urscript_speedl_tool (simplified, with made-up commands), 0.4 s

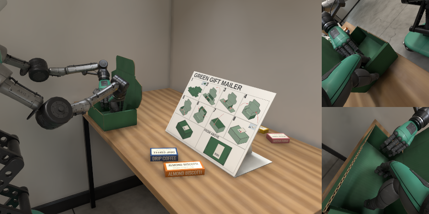R -214 458 1178, 8 100 4, -42 0 91, 80, tips 15 0 124, 21 95 126, 4 94 125, -13 95 121, -28 96 106. L -308 450 1338, 0 100 1, -26 -1 97, 4, tips 16 -53 123, 21 -75 125, 4 -69 125, -12 -67 121, -27 -86 109. Base. Camera 1265, 0 32 95, 100 -1 0

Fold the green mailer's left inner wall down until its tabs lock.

right: speedl(in_tool([-0.003, 0.003, 0.002, 0.00, 0.00, 0.00]), a=5)
right: rq_move(45)
right: set_thumb([0.000, 0.000, 0.000])
right: set_index([0.000, 0.000, 0.000])
right: set_middle([0.000, 0.000, 0.000])
right: set_ring([0.000, 0.000, 0.000])
right: set_little([0.000, 0.000, 0.000])
left: speedl(in_tool([-0.002, 0.004, 0.000, 0.01, 0.00, 0.03]), a=5)
left: rq_move(255)
left: set_thumb([0.000, 0.000, 0.000])
left: set_index([0.000, 0.000, 0.000])
left: set_middle([0.000, 0.000, 0.000])
left: set_ring([0.000, 0.000, 0.000])
left: set_little([0.000, 0.000, 0.000])
set_base([0.000, 0.000, 0.000])
